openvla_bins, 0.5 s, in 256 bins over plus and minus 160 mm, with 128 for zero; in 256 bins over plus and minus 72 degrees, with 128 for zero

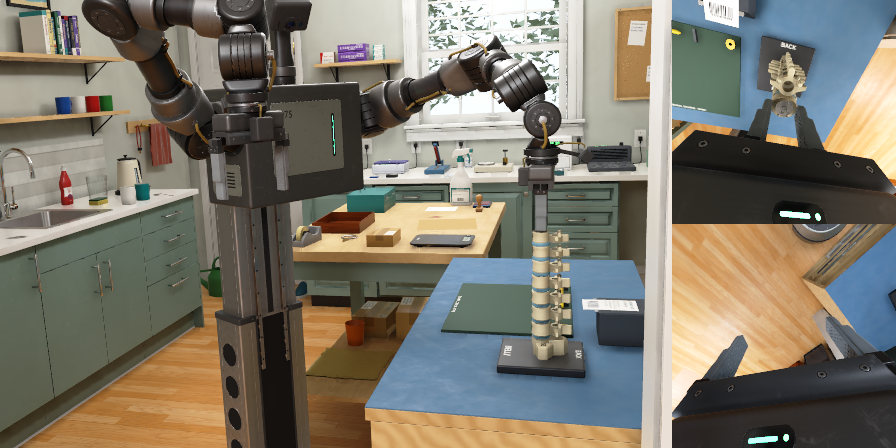R -135 -60 1186, 5 98 18, 74 -16 65, 110. L 416 -2 1469, 5 98 18, -31 18 -93, 32. Base. Camera 577, -5 -98 -18

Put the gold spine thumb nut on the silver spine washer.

128 128 128 128 128 128 255 131 78 129 128 128 128 75 128 128 128
